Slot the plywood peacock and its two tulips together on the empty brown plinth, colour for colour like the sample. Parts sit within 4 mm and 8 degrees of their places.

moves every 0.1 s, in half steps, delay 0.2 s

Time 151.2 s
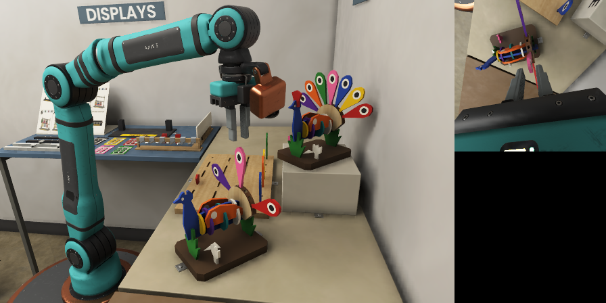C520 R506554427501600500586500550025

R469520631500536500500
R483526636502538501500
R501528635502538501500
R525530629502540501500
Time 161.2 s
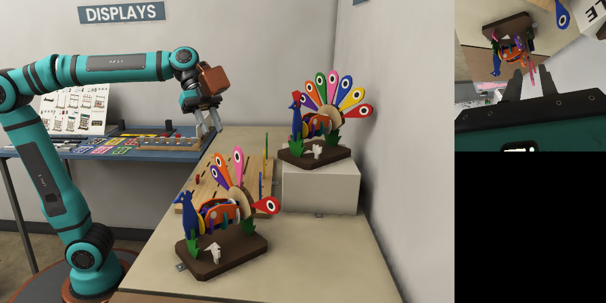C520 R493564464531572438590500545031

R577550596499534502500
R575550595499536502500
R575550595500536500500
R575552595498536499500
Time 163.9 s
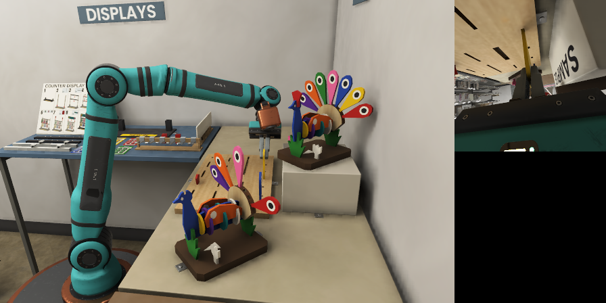C520 R530602502489570430599500484005

R497432496
R497400492503500499500
R496380480505498498500
R494372462510496498500
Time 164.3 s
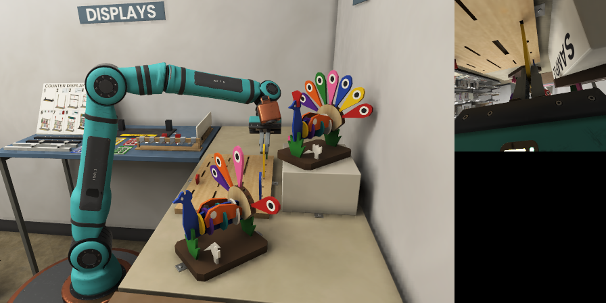C520 R530593502489571430599500484005

R490382438515492496500
R488400417522488495500
R487422397528486493500
R484444384530484492500
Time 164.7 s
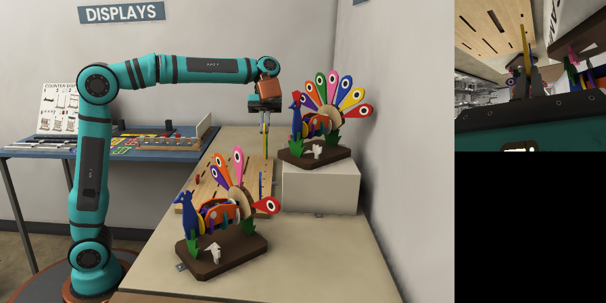C520 R529574494492576436599500488005

R484462375533482491500
R483474372534482489500
R483482371536482490500
R482486370536482490500
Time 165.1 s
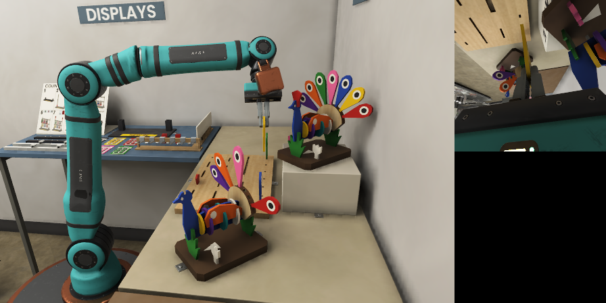C520 R526566471502589454600497498005

R482490370536482490500
R482494370534482489500
R482500370534482489500
R481504372534482489500
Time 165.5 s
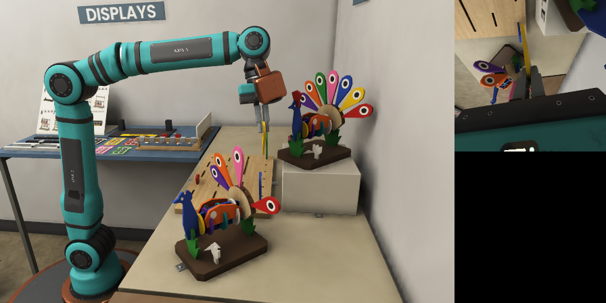C520 R524565452509595472599492506005

R481508372536482490500
R480512373535482492500
R482518374535482492500
R482522374535482492500
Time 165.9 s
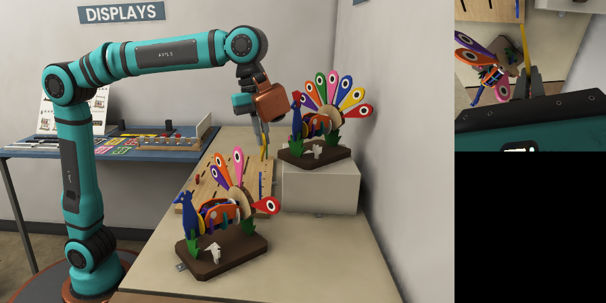C520 R522566430516598493598485514005

R480526373536484490500
R480526373533484491500
R479528375533484491500
R479528375533482491500
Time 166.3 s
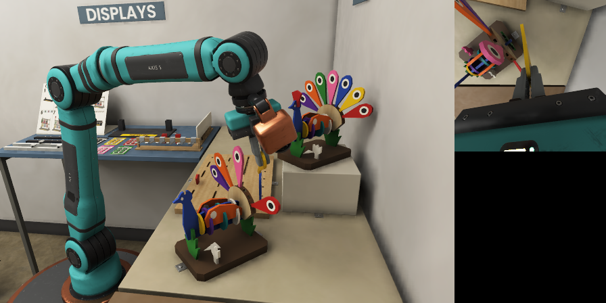C520 R519571409521597515595477520005

R481532400532484493500
R481534442525486494500
R484532488518492495500
R487522514
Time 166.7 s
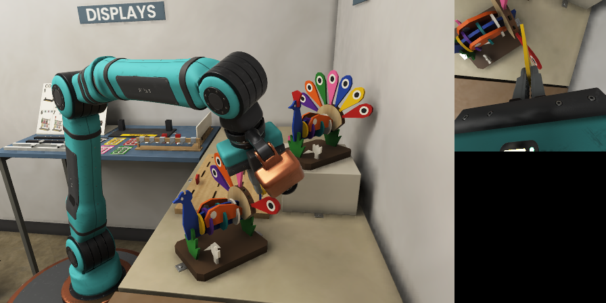C520 R516577392522591534592469524005

R491512518
hold
hold
hold
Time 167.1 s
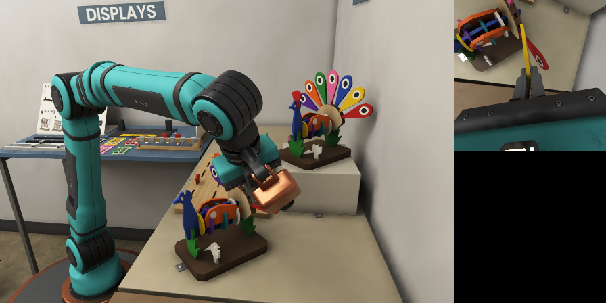C520 R515580393523590538591466524005

R497498501
hold
R497498501
R497504501502498501500
R496512503503498504500
R496514500
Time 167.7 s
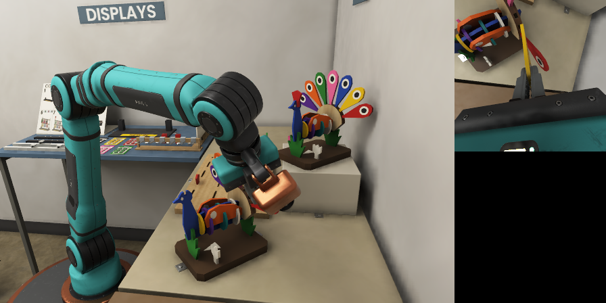C520 R515580393523589538591467524005

R494512499
R493508497
R494502495497500501500
R499492502487496505500
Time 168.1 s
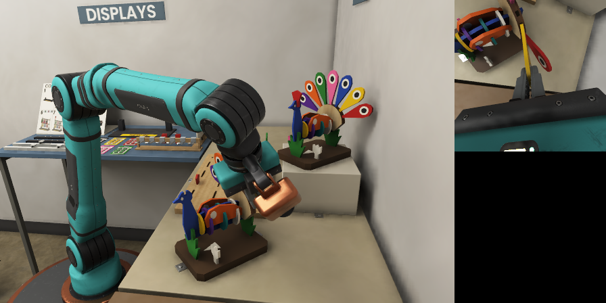C520 R515583393521589540591468524005

R508484511473488511500
R514476522461484513500
R517474526457480515500
R516476527456480513500
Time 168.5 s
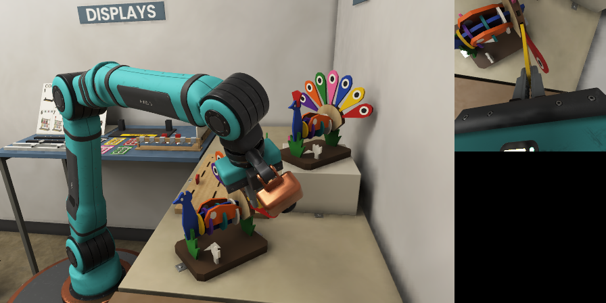C520 R516581394515594530591475532005

R516478532456478513500
R515480534456476510500
R514484535458476509500
R507494532469484505500
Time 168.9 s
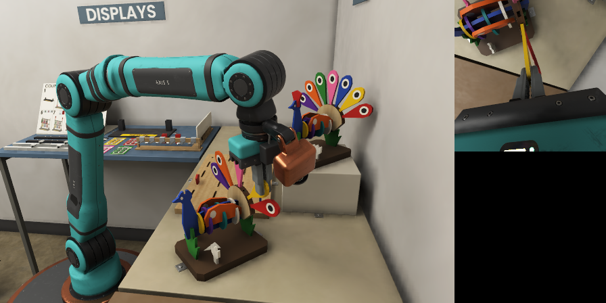C520 R519577398506600508588491547005

R500506524483492503500
R495514515498498504500
R494516508507500503500
R496514505
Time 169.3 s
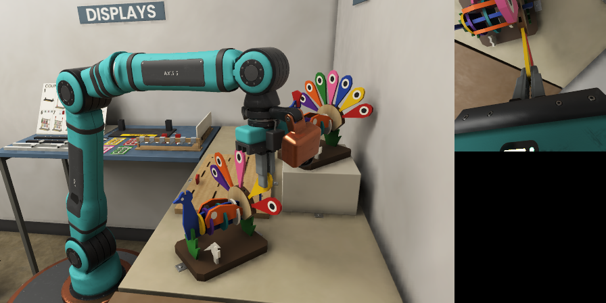C520 R520577403503600495584500554005

hold
hold
hold
hold
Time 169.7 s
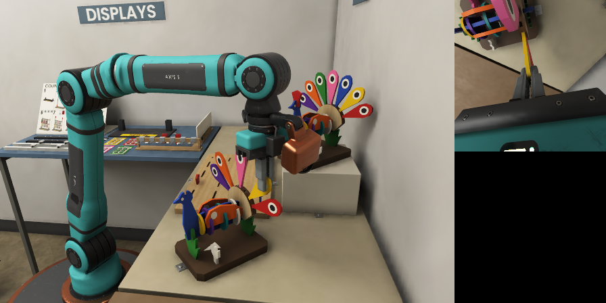C520 R519579403501600498584500553005

hold
hold
R497498501500500500517
hold
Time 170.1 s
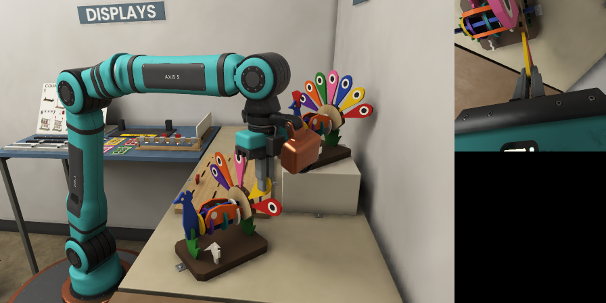C520 R519579403501600498585500553005

hold
hold
R496494503
R496478503
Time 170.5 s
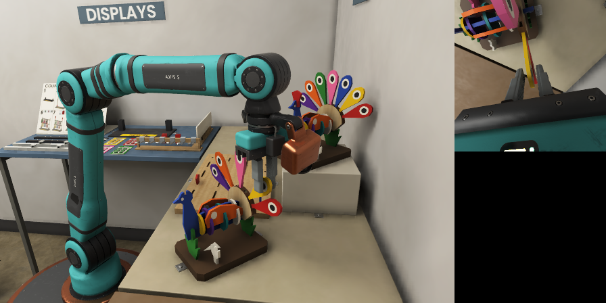C520 R519580403501600498585500553022

R498454504
R497422507
R498398514498504499500
R499396539496512500500
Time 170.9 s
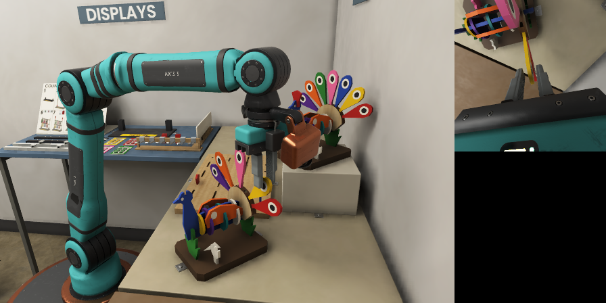C520 R519574403501600498585500553022

R503410570492522498508
R504450599489532499500
R505488617488538497500
R506520622486542498500
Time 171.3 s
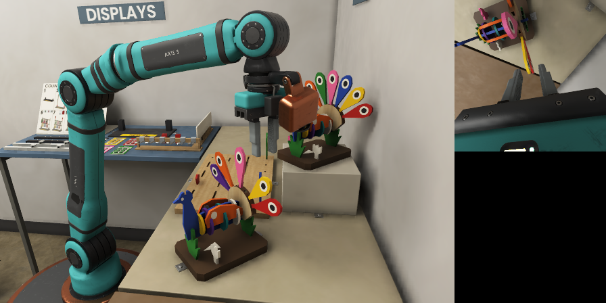C520 R520559413501600494590501544030

R507536625486542496500
R507540625486542498500
R506544624486542496500
R506550620486542496500
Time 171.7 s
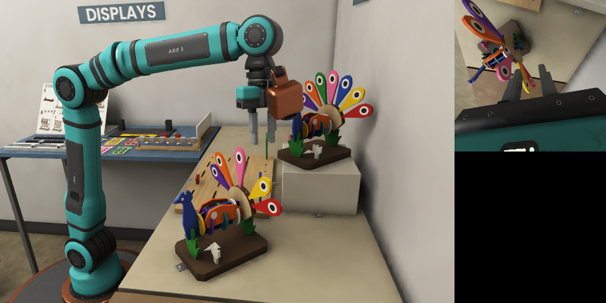C520 R521564433500599486598503521030

R505560615486542496500
R503578601488538497500
R501596582490534498500
R499612555492526498500
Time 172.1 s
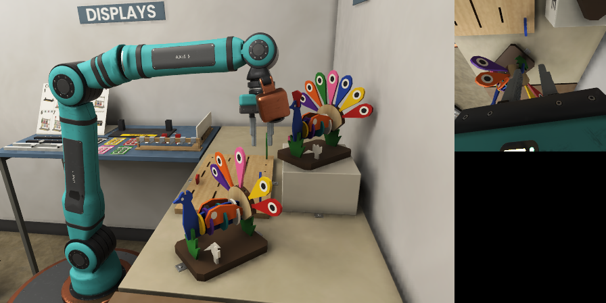C520 R522574452498597478600501497030

R495620529494518499500
R495614506498512499500
R493600492
R494574489
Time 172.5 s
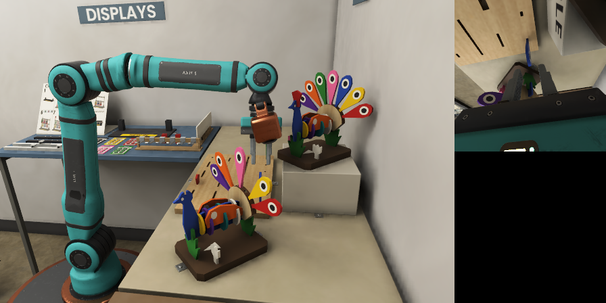C520 R522593458496597474599500485030

R494548490500500500500
R495524496
hold
hold
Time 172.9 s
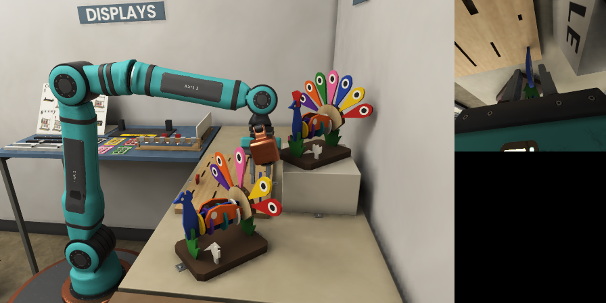C520 R522604457495597475599500483030

hold
R497498501500500500470
hold
hold
hold
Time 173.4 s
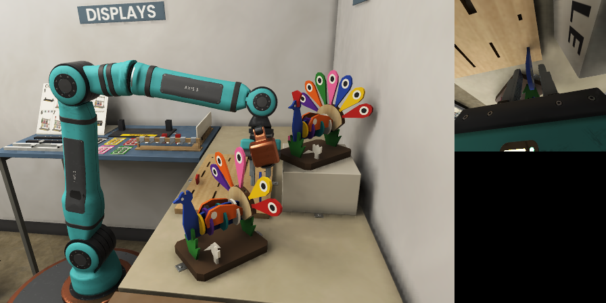C520 R522604457495597475599500484014

R497494501
R497476501
R497450501
R497416501
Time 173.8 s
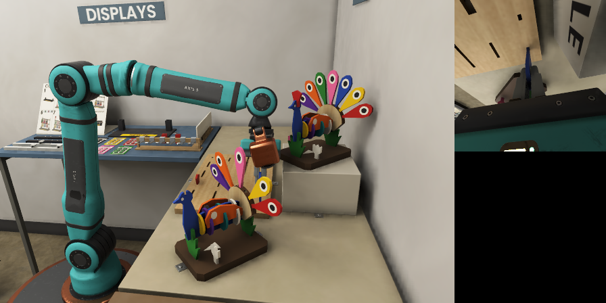C520 R522604457495597475599500484006

R493388501
R469380501503496499500
R439384502507492499500
R410396504512490499500
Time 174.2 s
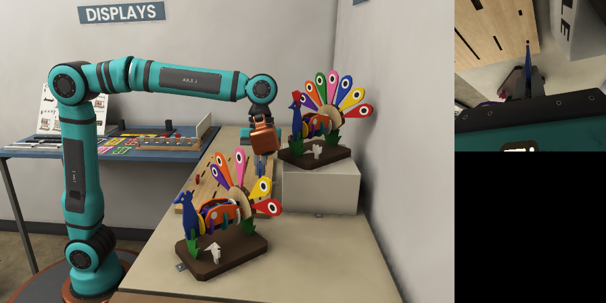C520 R522591456495597475599500484006

R392408504513488500500
R384416503513486500500
R381420504513486500500
R380420501514486498500
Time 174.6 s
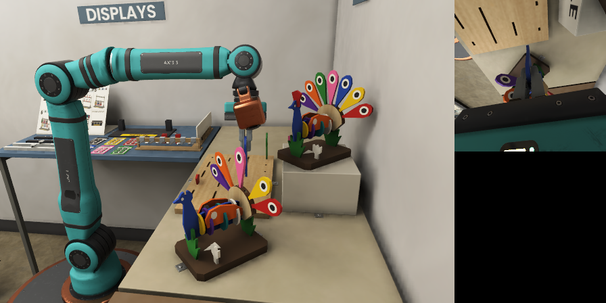C520 R507574457497598481599501490006

R381420499514484498500
R386416488515482496500
R394414477514480493500
R410414451512478488500
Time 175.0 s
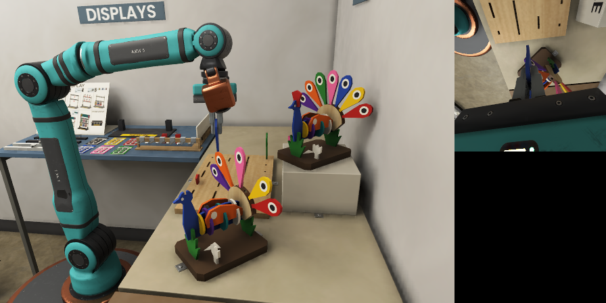C520 R488561456500599489600500499006

R430416427508478484500
R466426402504476478500
R498438386499476473500
R530454375497478470500
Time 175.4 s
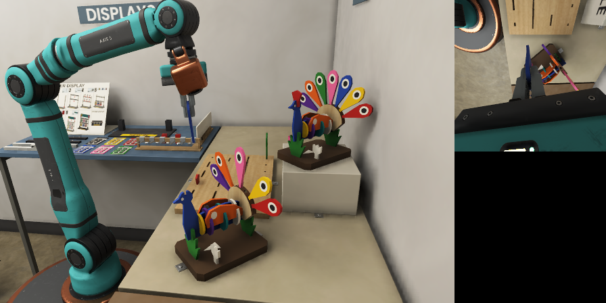C520 R474547448508600496599492511006

R549468373495482469500
R563486375495482469500
R576506381492484470500
R581536399493486472500
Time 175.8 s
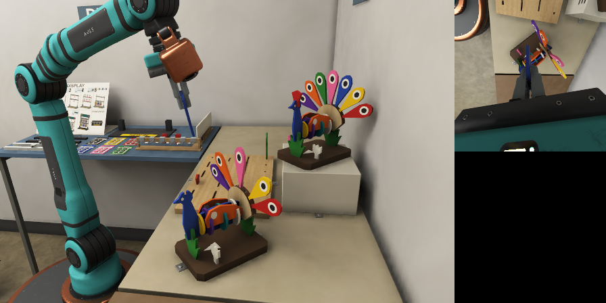C520 R479540428525597498594476523006

R584564420494488475500
R581592450496490480500
R573608477496494485500
R560610499498496490500
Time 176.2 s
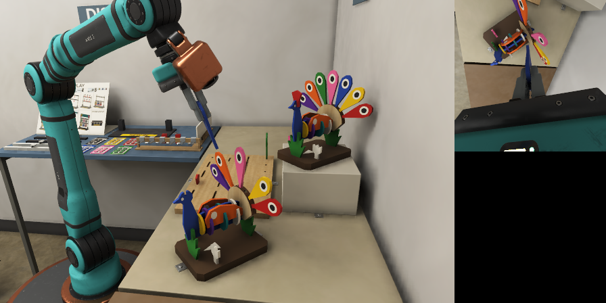C520 R493546411539592498588464532006

R547598513
R531572514
R518548513
R507524508
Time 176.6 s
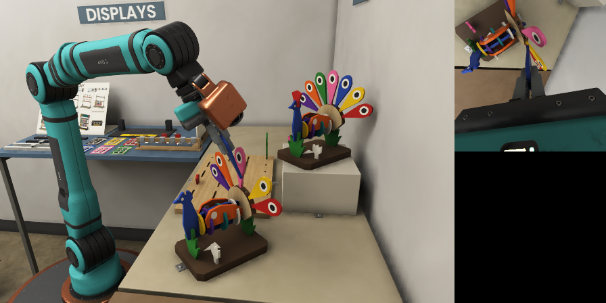C520 R503564410544590498585460535006

hold
hold
hold
hold
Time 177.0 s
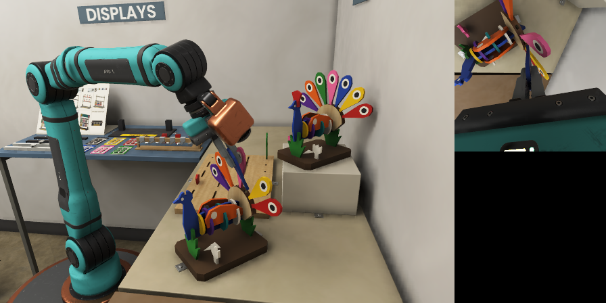C520 R504568411544590498585459534006

hold
hold
hold
R498496504
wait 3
R496502505498500499500
R493506506
R490508506
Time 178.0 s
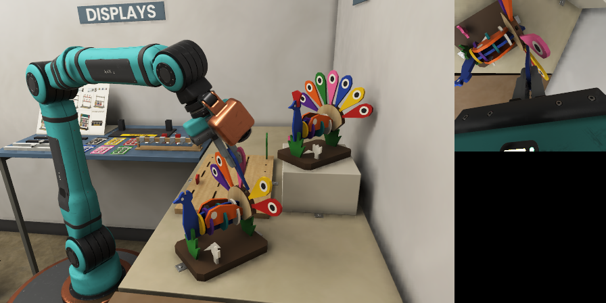C520 R505568412544590498585459534006

R489504506
R489500506
R489498506501498503500
R499496502502492514500
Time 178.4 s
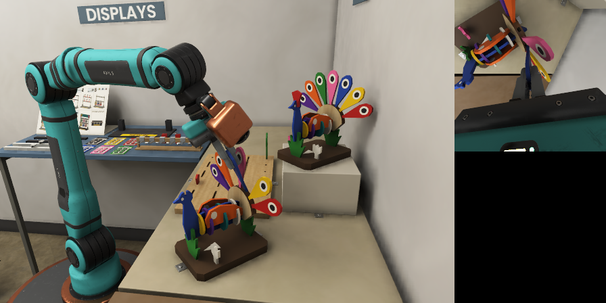C520 R503570412544590497585459535006

R514496498502484528500
R527498495504478537500
R533500496506478543500
R532502497508478544500
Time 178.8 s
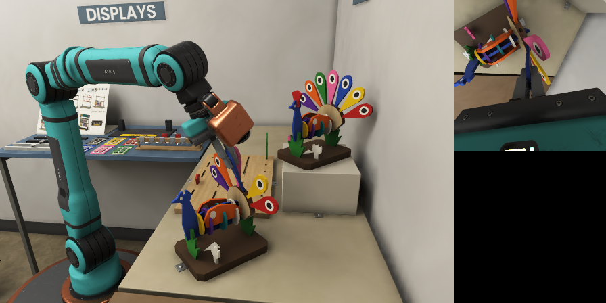C520 R504569412536593500586467539006

R533504500507480545500
R533508500507482545500
R530510501506484545500
R521514503505488531500
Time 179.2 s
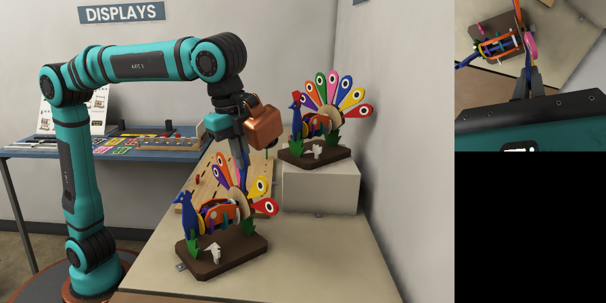C520 R510570412511599507586487549006

R509514504
R498514508502498505500
R494516508
hold
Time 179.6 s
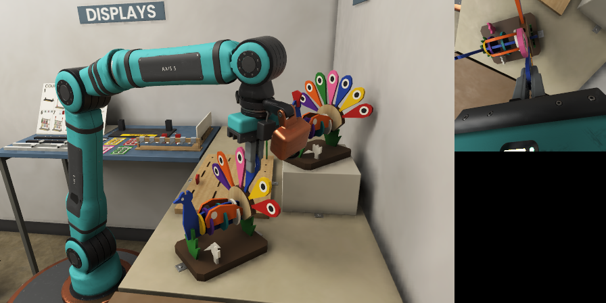C520 R514573412494599510584500554006

hold
hold
hold
R497498501500500500516
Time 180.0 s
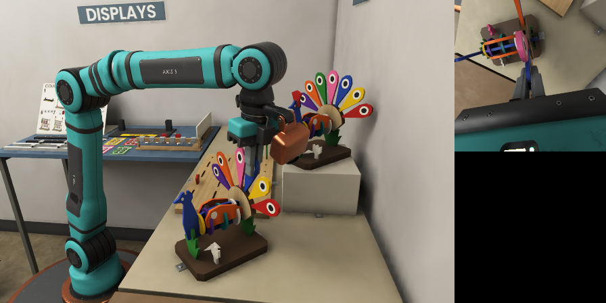C520 R513575413493599510584500554006

hold
hold
hold
hold
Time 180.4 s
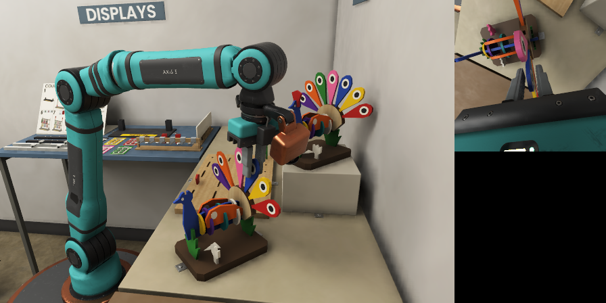C520 R513575413493599510584500554022

R497484501
R498462499
R502428496
R505396498
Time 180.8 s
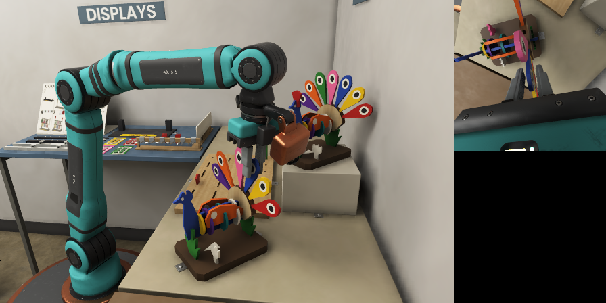C520 R513574413493599510584500554022

R509384518500504500500
R513386548498510499509
R516406583498514499500
R517428610498516499500
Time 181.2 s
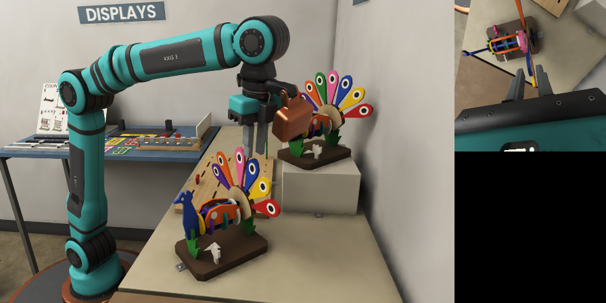C520 R515558413494599510585500553022

R518444626498518499500
R519454633496520498500
R518456635496520498500
R518458635498520499500
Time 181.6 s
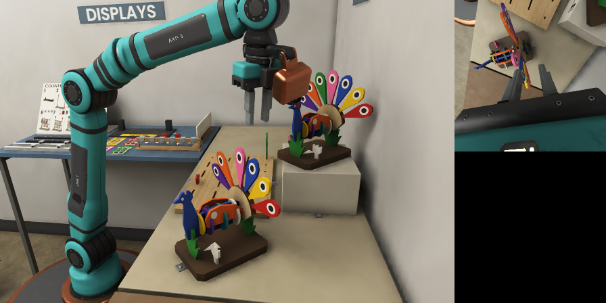C520 R518547431495599509589501545031

R520464636498520499500
R522470636498520499500
R521478638498520499500
R519484639498520499500
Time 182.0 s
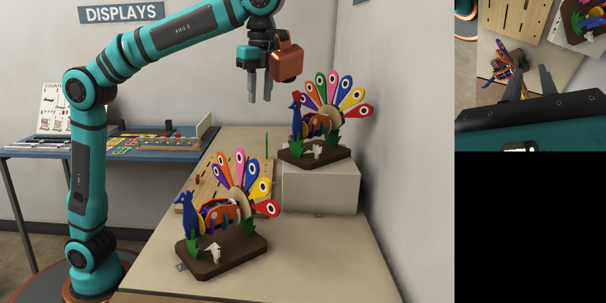C520 R522540453496600507594501534031

R519492639498520499500
R519500639496520498500
R519510637496520498500
R519518637498520499500
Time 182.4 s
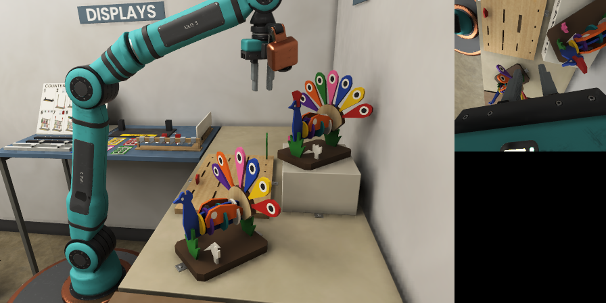C520 R525538476497600505597502523031

R520528636498520499500
R521536634498520499500
R520542631498520499500
R518548630499520497500
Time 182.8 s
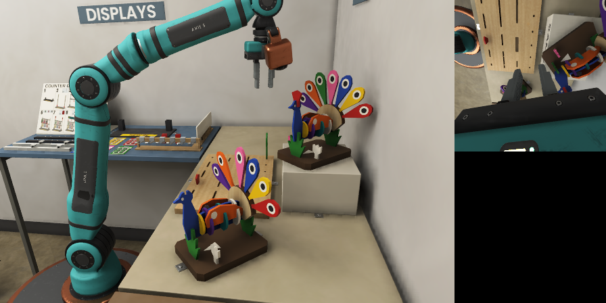C520 R529542498498600503599502511031

R517554628499518497500
R517560623498518499500
R517568619498518499500
R518578612498516499500
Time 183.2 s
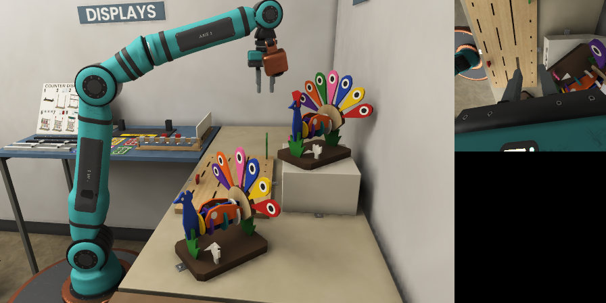C520 R532550520499600502600501500031

R514588602498516499500
R512598592498514499500
R511608580498512499500
R509618566500510500500
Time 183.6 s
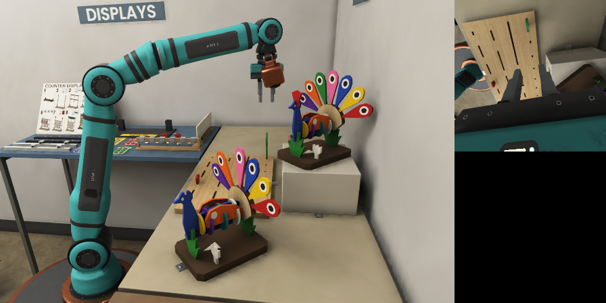C520 R536566540500600500599500489031

R507626552500508500500
R504630537
R502624523
R499614511501502498500
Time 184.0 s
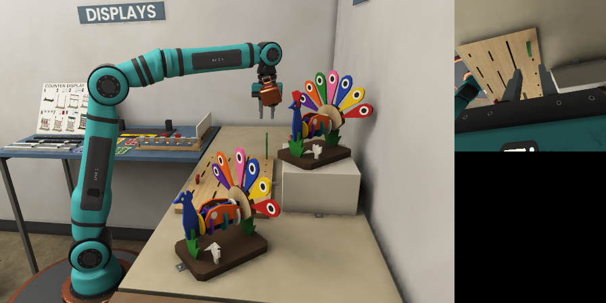C520 R537584549499600500599501485031

R497588505
R497560501
R498532499
R498514499
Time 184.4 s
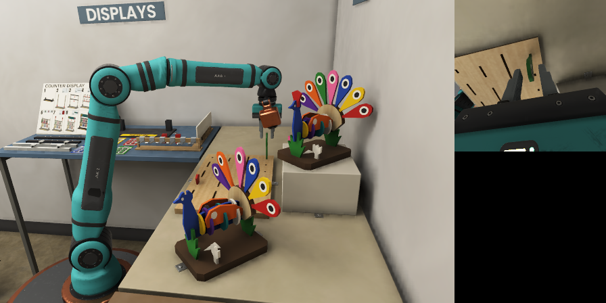C520 R538602551500600500599500483031

hold
hold
hold
hold
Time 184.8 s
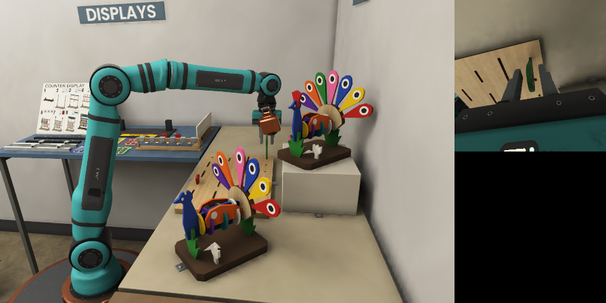C520 R537606551500600500599500483031

hold
R499496497
R500498496
hold
R499498497
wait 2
R498496499500500500469
hold
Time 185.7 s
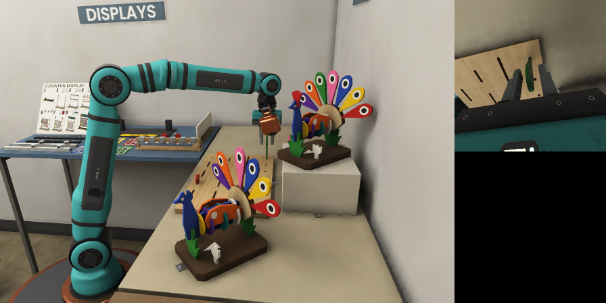C520 R538606551500600500599500484031

hold
R498498499
R498494499
R498474499
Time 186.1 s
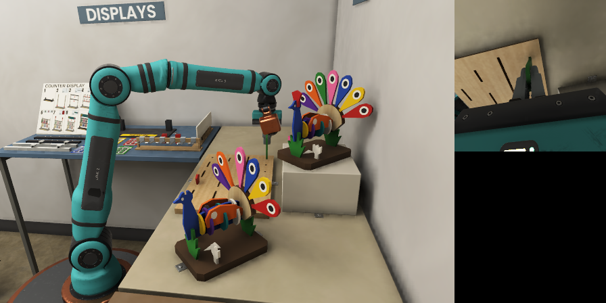C520 R538606551500600500599500484006

R497446496
R494412490497498501500
R491388478495496502500
R483382452489490504500
